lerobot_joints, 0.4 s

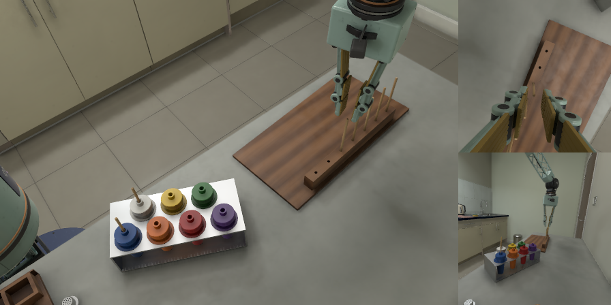R joints 40 51 74 0 56 -50, 742 -610 1001, -2 1 -100, -17 98 2, 24. Torso joints 173. Base. Camera 174 -884 1633, 39 48 -79, 70 -71 -9
{"j1.pos": 40.5, "j2.pos": 51.2, "j3.pos": 73.8, "j4.pos": -0.4, "j5.pos": 56.4, "j6.pos": -50.3, "grip.pos": 14, "t1.pos": 172.8, "forward.pos": 0.0, "left.pos": 0.0, "turn_left.pos": 0.0}

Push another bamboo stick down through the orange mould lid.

{"j1.pos": 40.6, "j2.pos": 50.7, "j3.pos": 75.3, "j4.pos": 0.0, "j5.pos": 53.9, "j6.pos": -50.6, "grip.pos": 14, "t1.pos": 173.0, "forward.pos": -0.1, "left.pos": 0.0, "turn_left.pos": 0.0}
